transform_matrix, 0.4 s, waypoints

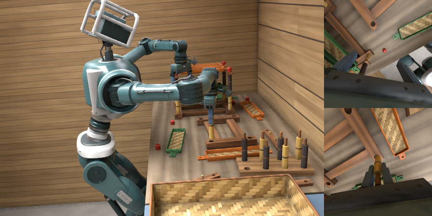R 437 -183 936, 0 -1 -100, -43 -90 1, 21. L 401 170 1019, 0 1 -100, -87 -50 0, 110. Base. Camera -26 -1527 1478, 17 93 -31, 98 -20 -8
right matrix: 0.902 -0.432 -0.004 0.437 -0.432 -0.902 -0.006 -0.183 -0.001 0.007 -1.000 0.936; gripper: 0.021
left matrix: 0.500 -0.866 -0.004 0.401 -0.866 -0.500 0.009 0.170 -0.009 -0.001 -1.000 1.019; gripper: 0.110
base: 0.000 0.000 0.000

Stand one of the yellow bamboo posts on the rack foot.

right matrix: 0.911 -0.413 -0.004 0.436 -0.413 -0.911 -0.006 -0.177 -0.001 0.007 -1.000 0.935; gripper: 0.000
left matrix: 0.500 -0.866 -0.004 0.401 -0.866 -0.500 0.008 0.170 -0.009 -0.001 -1.000 1.019
